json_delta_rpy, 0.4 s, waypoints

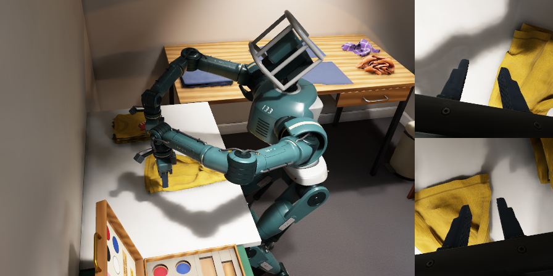R 523 -131 83, 1 2 -100, -25 -97 -2, 37. L 517 145 121, -1 2 -100, 2 -100 -2, 42. Base. Camera 617 1120 1100, -20 -76 -63, -97 22 4

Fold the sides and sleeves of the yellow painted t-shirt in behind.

{"right": {"position": {"x": 3.7, "y": -1.0, "z": -4.0}, "rotation": {"roll": -0.1, "pitch": -0.5, "yaw": -0.2}}, "base": {"forward": -0.2, "left": 0.0, "turn_left": 0.0}}
